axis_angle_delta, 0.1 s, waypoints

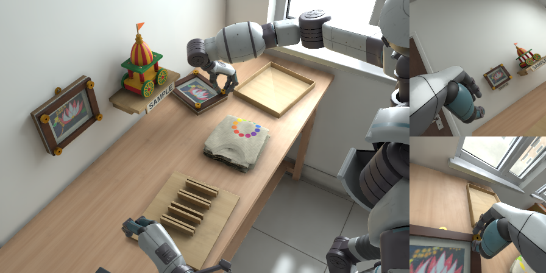R 773 -359 56, 1 0 -100, -65 -76 0, 14, tips 23 42 152, 34 77 154, 8 77 153. L 534 472 247, 75 -15 -64, -63 13 -77, 24, tips 21 -35 153, 30 -80 155, 6 -80 155. Base. Camera 115 820 1112, 38 -60 -71, -85 -53 -1

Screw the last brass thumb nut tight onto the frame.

right position: -0.2 0.0 -0.1; rotation: 0.03 0.10 -0.99 5.2; gripper: 0.0; thumb: 0.3 1.5 -0.5; index: -0.2 -0.9 -0.3; middle: 0.1 -0.6 -0.2
left position: -0.1 0.0 0.0; rotation: 0.25 0.01 -0.97 0.4; gripper: 2.4; thumb: 0.0 0.0 0.0; middle: 0.0 0.0 -0.1
base: 0.0 0.0 0.0
